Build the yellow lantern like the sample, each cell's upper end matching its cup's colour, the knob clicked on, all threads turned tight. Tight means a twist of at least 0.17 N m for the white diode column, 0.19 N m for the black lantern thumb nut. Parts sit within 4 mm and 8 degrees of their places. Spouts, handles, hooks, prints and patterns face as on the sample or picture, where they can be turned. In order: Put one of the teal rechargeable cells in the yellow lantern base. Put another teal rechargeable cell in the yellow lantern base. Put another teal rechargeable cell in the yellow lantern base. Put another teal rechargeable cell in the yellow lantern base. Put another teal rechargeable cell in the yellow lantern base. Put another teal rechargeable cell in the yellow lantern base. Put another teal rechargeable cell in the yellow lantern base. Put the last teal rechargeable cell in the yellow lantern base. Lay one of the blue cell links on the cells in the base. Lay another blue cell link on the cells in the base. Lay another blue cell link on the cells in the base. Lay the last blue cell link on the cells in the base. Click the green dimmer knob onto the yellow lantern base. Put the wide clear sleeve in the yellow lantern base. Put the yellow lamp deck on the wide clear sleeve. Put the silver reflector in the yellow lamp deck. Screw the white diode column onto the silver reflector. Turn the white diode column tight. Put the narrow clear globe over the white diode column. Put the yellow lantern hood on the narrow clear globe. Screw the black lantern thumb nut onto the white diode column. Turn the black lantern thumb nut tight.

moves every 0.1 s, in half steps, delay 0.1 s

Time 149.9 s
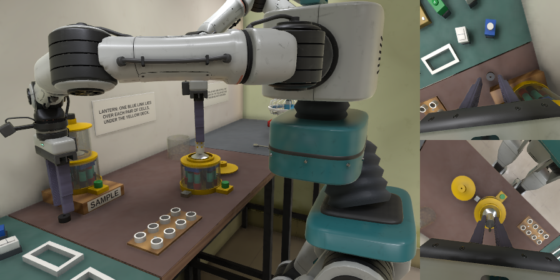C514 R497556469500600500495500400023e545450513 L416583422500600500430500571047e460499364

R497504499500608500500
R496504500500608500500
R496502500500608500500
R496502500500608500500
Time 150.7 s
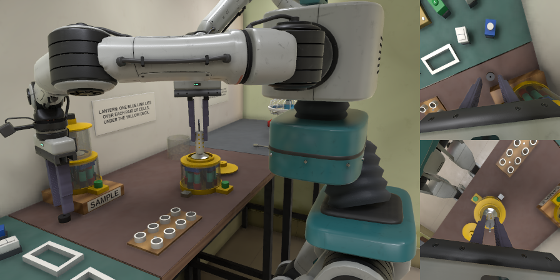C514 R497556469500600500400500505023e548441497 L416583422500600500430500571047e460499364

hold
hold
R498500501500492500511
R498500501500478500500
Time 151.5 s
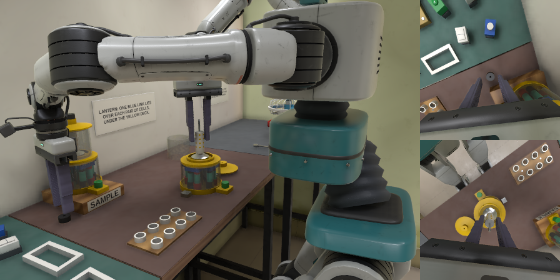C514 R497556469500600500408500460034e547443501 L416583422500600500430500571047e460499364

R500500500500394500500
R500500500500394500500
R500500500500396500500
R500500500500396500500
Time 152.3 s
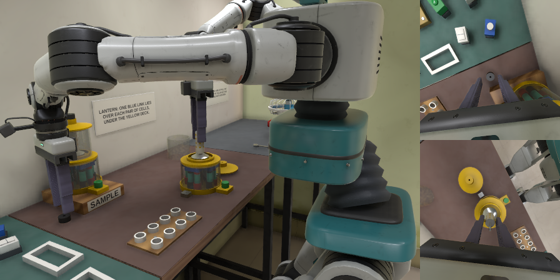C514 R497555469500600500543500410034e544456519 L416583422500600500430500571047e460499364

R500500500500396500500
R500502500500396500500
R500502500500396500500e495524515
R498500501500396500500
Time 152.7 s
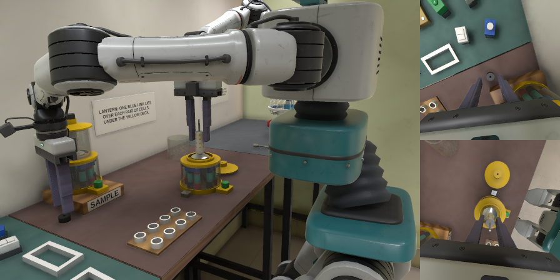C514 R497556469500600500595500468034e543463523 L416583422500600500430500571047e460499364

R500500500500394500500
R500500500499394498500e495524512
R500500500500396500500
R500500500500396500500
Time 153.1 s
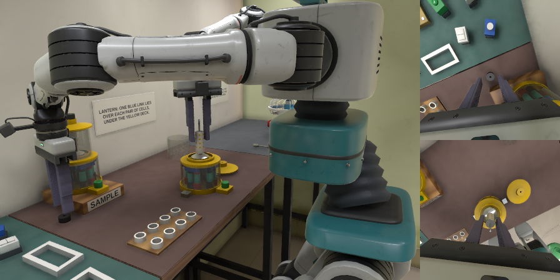C514 R497555469500600500589500546034e542468526 L415583422500600500430500571047e460499364

R502502499500396500500
R500500500500396500500e496518505
R500500500500396500500
R500500500500402500486
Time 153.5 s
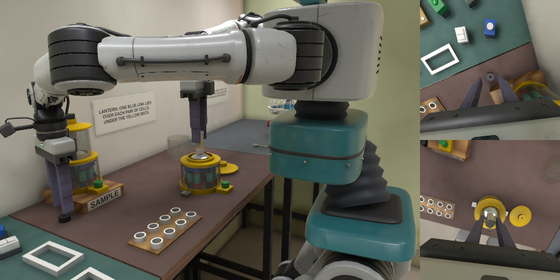C514 R497555469500600500529500596034e541473529 L416583422500600500430500571047e460499364

R500500500500436500500
R500500500500480500500
R500500500500538500500e501486495
R500500500500586500500
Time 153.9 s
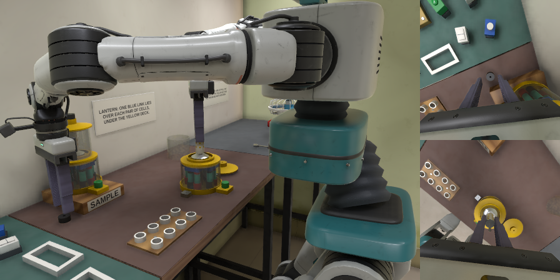C514 R497556469500600500496500600023e540476530 L416583422500600500430500571047e460499364

R500500500502606499500
R500500500500608500496
R500500500500608500500e503474489
R499500498502608499500
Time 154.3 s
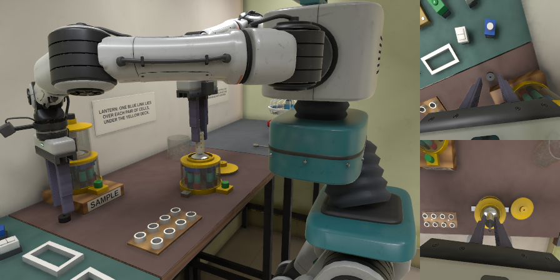C514 R497556469500600500568500573023e541472528 L416583422500600500430500571047e460499364

R499500498500610500500
R499500498500610500500
R499500498500608500500e504472484
R499500498500608500500
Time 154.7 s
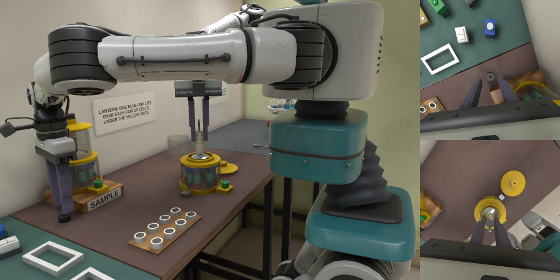C514 R497556469500600500600500499023e542467526 L416583422500600500430500571047e460499364

R499500498500608500500
R499500498500608500500e504470479
R499500498500610500500
R499500498500610500500
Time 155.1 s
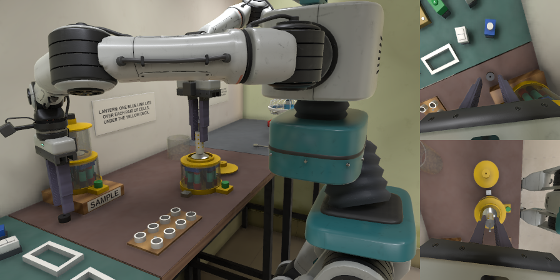C514 R497556469500600500567500425023e543460522 L416583422500600500430500571047e460499364

R497500499500608500500e506468474
R497500499500608500500
R497500499500608500500
R497500499500608500500
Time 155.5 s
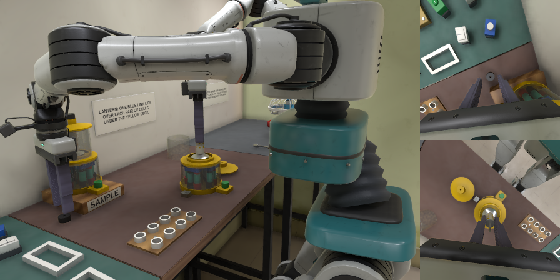C514 R497556469500600500490500401023e544454516 L416583422500600500430500571047e460499364

R497500499500610500500e509468460
R497500499500610500500
R497500499500608500500
R497500499500608500500
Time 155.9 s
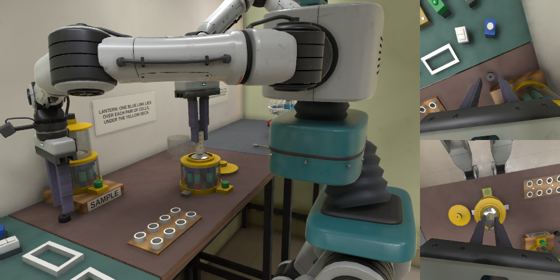C514 R497556469500600500419500441023e546447508 L416583422500600500430500571047e460499364

R497500499500608500500
R497500499500608500500
R497500499500608500500
R497500499500602500500
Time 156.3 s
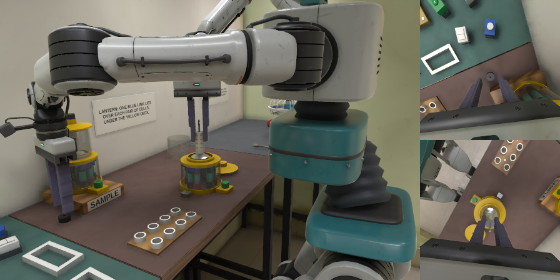C514 R497556469500600500402500520023e548441498 L416583422500600500430500571047e460499364

R497500499500564500500
hold
hold
hold
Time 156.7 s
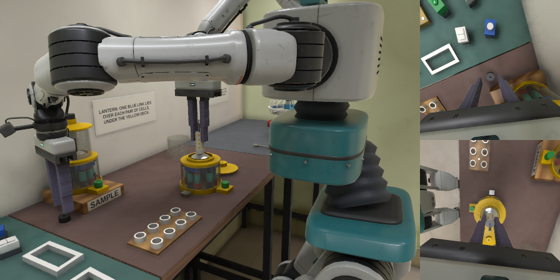C514 R497556469500600500417500555023e549439491 L416583422500600500430500571047e460499364

R498500501500492500511
R498500501500478500500
R498500501500442500500
R498500501500408500500
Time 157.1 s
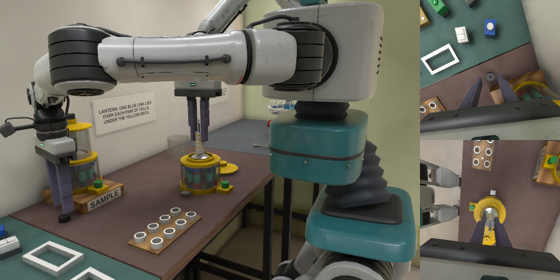C514 R497556469500600500411500545025e549439492 L416583422500600500430500571047e460499364

R502502499500396500500
R502500499500394500500
R500500500500394500500
R500500500500396500500
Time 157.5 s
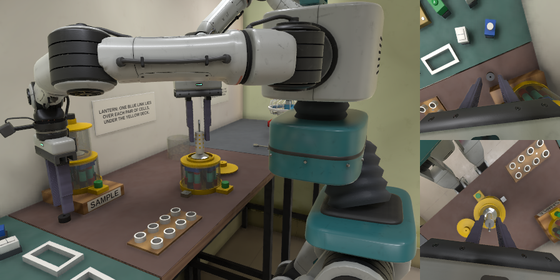C514 R497556469500600500405500468034e547443502 L416583422500600500430500571047e460499364

R500500500500396500500
R500500500500396500500
R500502500500396500500e494526534
R500502500500396500500
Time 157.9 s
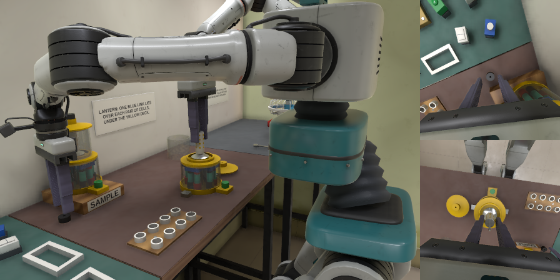C514 R497556469500600500457500410034e545450512 L416583422500600500430500571047e460499364

R502500499500396500500
R500500500500396500500
R500500500499394498500e493528525
R500500500499394498500
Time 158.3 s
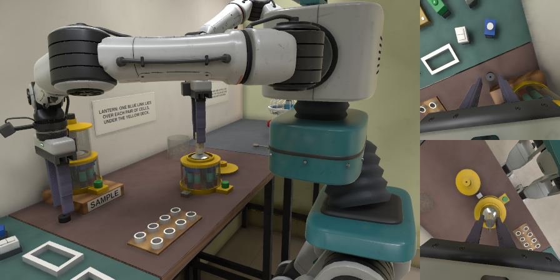C514 R497556469500600500535500406034e544457519 L416583422500600500430500571047e460499364

R500500500500396500500
R500500500500396500500
R502500499500396500500e497524515
R500500500500396500500
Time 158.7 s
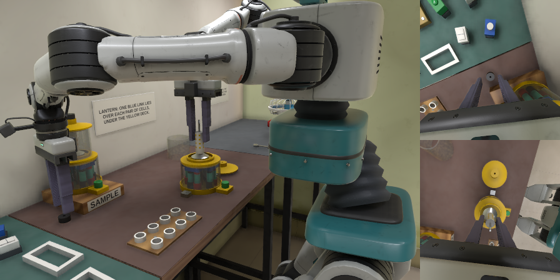C514 R497556469500600500592500461034e542463523 L416583422500600500430500571047e460499364

R500500500500394500500
R500502500500396500500e495522512
R500502500500396500500
R500500500500394500500
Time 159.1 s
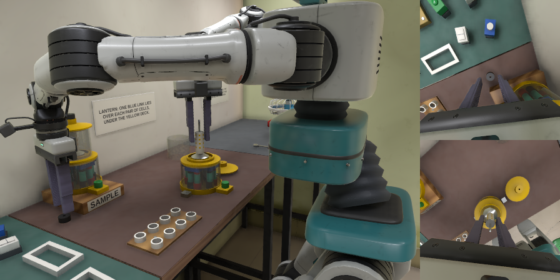C514 R497556469500600500592500538034e542468526 L416583422500600500430500571047e460499364

R500500500499394498500
R500500500500396500500e498514504
R500500500500396500500
R502500499500402500486
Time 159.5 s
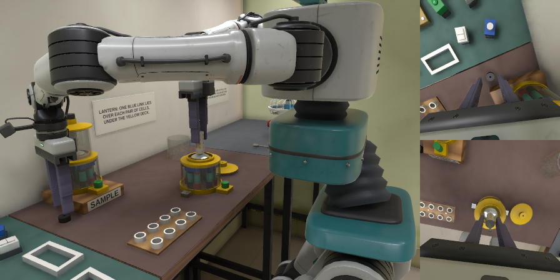C514 R497556469500600500536500593034e541473529 L416583422500600500430500571047e460499364

R500500500500436500500
R500500500500480500500
R500500500500538500500
R500500500500586500500
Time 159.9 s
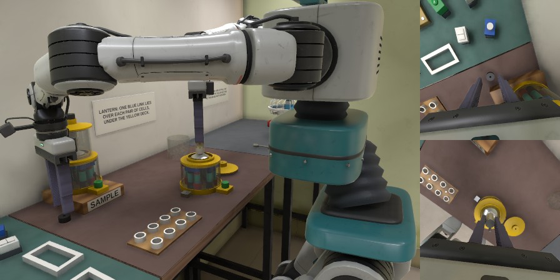C514 R497556469500600500504500600024e541476529 L416583422500600500430500571047e460499364

R500500500502606499500e503472489
R500500500502608499500
R500500500500610500496
R500500500500610500500
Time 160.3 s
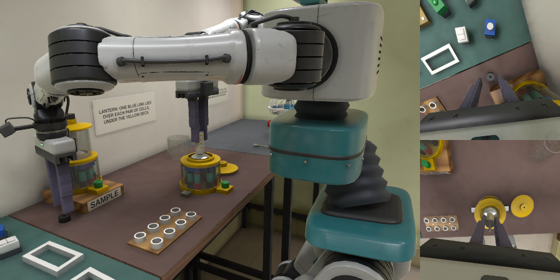C514 R497556469500600500574500568023e541472528 L416583422500600500430500571047e460499364

R499500498502608499500e501474486
R499500498500608500500
R499500498500608500500
R499500498500608500500e503472482
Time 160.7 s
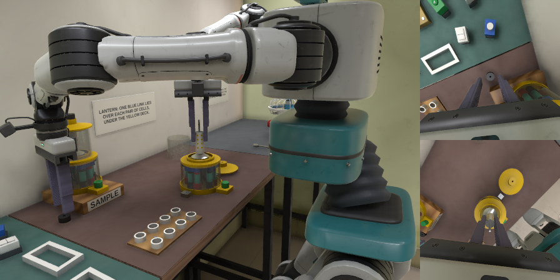C514 R497556469500600500600500491023e542467526 L416583422500600500430500571047e460499364

R499500498500610500500
R499500498500610500500
R499500498500608500500e505470476
R499500498500608500500
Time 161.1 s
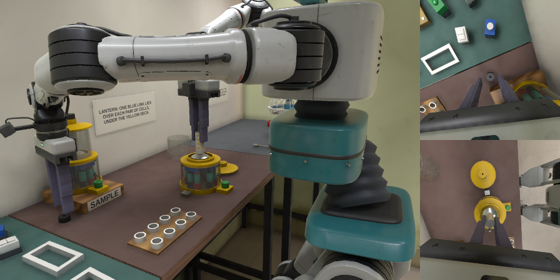C514 R497556469500600500560500420023e543461522 L416583422500600500430500571047e460499364

R497500499500608500500
R497500499500608500500
R497500499500610500500e506468466
R497500499500610500500
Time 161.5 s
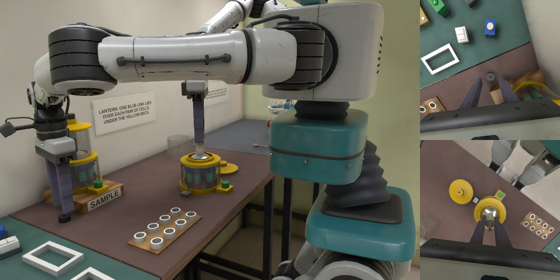C514 R497556469500600500482500402023e544454517 L416583422500600500430500571047e460499364

R497500499500608500500
R497500499500608500500
R497500499500608500500
R497500499500608500500e509468451
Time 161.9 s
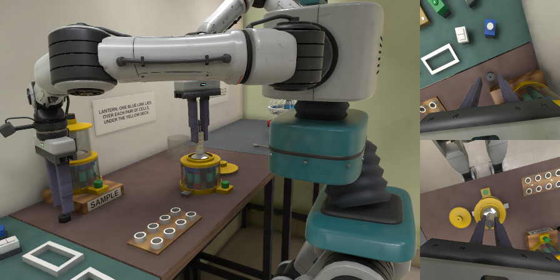C514 R497556469500600500415500448023e546447509 L416583422500600500430500571047e460499364

R498500501500608500500
R498500501500610500500
R498500501500610500500
R498500501500600500500
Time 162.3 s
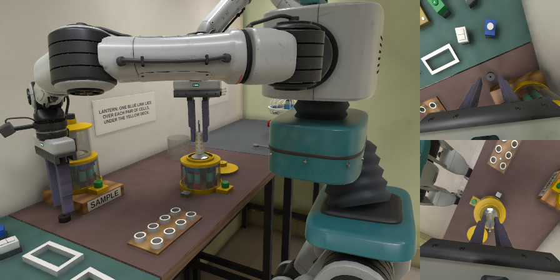C514 R497556469500600500404500528023e548441498 L416583422500600500430500571047e460499364

R498500501500562500500
hold
hold
hold
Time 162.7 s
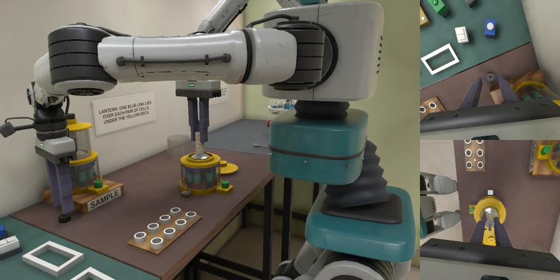C514 R497556469500600500421500562023e549439491 L416583422500600500430500571047e460499364

R498500501500492500511
R498500501500478500500
R498500501500442500500
R498500501500408500500
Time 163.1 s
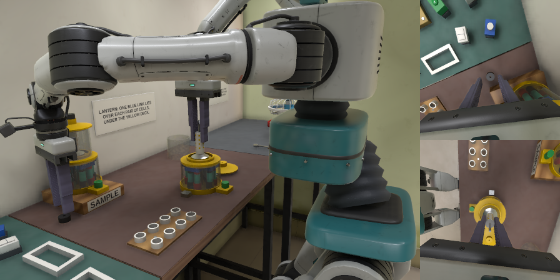C514 R497556469500600500414500552023e549439492 L416583422500600500430500571047e460499364

R498500501500394500500
R502502499500392500500
R502500499500392500500
R500500500500394500500
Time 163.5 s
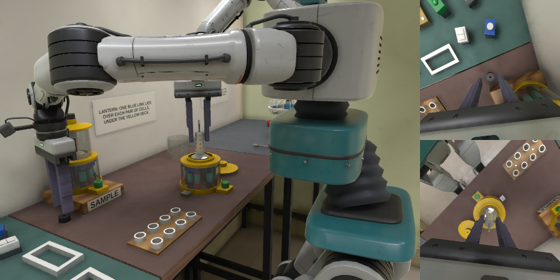C514 R497556469500600500403500475034e547443502 L415583422500600500430500571047e460499364

R500502500500394500500
R500502500500394500500
R500500500500394500500
R500500500500394500500
